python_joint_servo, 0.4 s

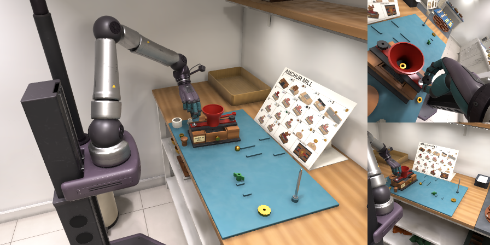R joints -68 32 -37 98 -15 73 123, 433 175 144, 1 0 -100, 10 -100 1, 22, tips 15 27 124, 24 64 125, 6 64 125, -10 43 56, -22 41 51. Torso joints 687. Base. Camera 113 -861 748, 22 83 -51, 96 -28 -5
arm.servo_j([-1.183, 0.561, -0.653, 1.710, -0.259, 1.280, 2.148])
arm.gripper.move(0.022)
arm.move_thumb(0.015, 0.027, 0.124)
arm.move_index(0.024, 0.064, 0.125)
arm.move_middle(0.006, 0.064, 0.125)
arm.move_ring(-0.010, 0.043, 0.056)
arm.move_little(-0.022, 0.041, 0.051)
torso.move(0.687)
base.move(0.000, 0.000, 0.000)

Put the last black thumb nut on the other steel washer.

arm.servo_j([-1.171, 0.586, -0.644, 1.712, -0.241, 1.266, 2.155])
arm.gripper.move(0.007)
arm.move_thumb(0.016, 0.039, 0.120)
arm.move_index(0.023, 0.058, 0.124)
arm.move_middle(0.006, 0.058, 0.123)
arm.move_ring(-0.010, 0.043, 0.055)
arm.move_little(-0.021, 0.041, 0.051)
